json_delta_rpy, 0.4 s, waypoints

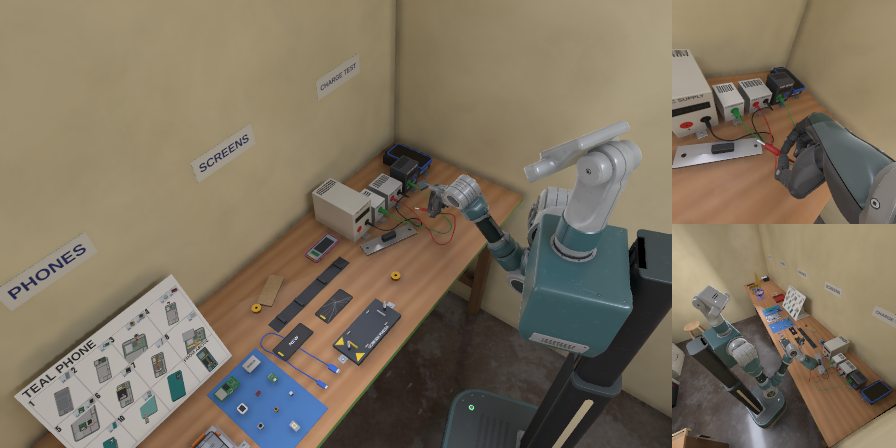R 384 -365 155, 29 7 -96, 24 -97 0, 0, tips 17 37 107, 19 52 108, 6 43 67, -10 41 60, -21 40 54. Base. Camera 211 694 1226, 29 -63 -72, -93 -35 -7

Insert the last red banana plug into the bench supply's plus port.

{"arm": {"position": {"x": 33.8, "y": 58.1, "z": -42.5}, "rotation": {"roll": -2.0, "pitch": 8.1, "yaw": -24.1}, "thumb": {"thumb_x": 1.0, "thumb_y": 9.0, "thumb_z": -4.0}, "index": {"index_x": 2.0, "index_y": -8.0, "index_z": -5.0}, "middle": {"middle_x": 0.0, "middle_y": 1.1, "middle_z": -1.1}, "ring": {"ring_x": -0.1, "ring_y": 0.3, "ring_z": -0.5}, "little": {"little_x": 0.0, "little_y": 1.0, "little_z": -1.0}}, "base": {"forward": 0.1, "left": -0.1, "turn_left": 0.0}}
